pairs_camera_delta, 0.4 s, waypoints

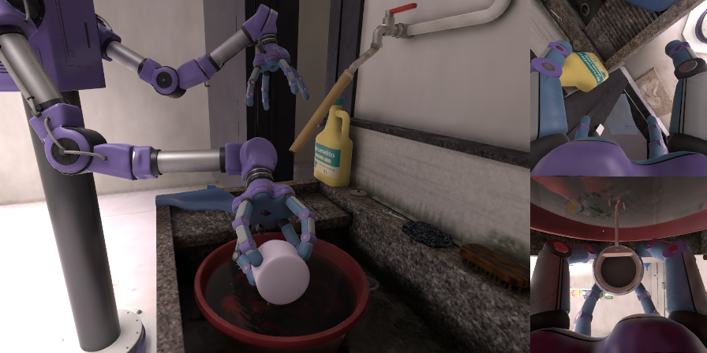R 22 154 538, 17 73 -66, 74 -54 -40, 90, tips 0 -55 179, 54 0 178, 0 55 179, -55 0 179. L 48 -273 1063, 19 98 5, -89 20 -40, 195, tips 0 110 179, 110 0 179, 0 -110 179, -110 0 179. Camera 519, 0 -95 -31

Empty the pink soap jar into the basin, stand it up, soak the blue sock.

R: position x=-2 y=-21 z=+12 rotation rx=-14.3 ry=-1.2 rz=-4.0 grip=-15 thumb thumb_x=+0 thumb_y=+11 thumb_z=-3 index index_x=-16 index_y=+0 index_z=-4 middle middle_x=+0 middle_y=-18 middle_z=-4 ring ring_x=+18 ring_y=+0 ring_z=-5
